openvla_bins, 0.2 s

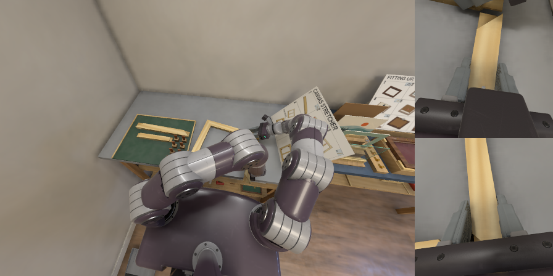R 265 -29 878, -72 13 68, 36 -77 53, 40. L 263 92 795, 25 -17 95, 94 29 -20, 40. Base. Camera 735, 0 -56 -83

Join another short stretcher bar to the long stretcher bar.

128 128 128 128 128 128 80 129 125 130 128 128 128 80 128 128 128
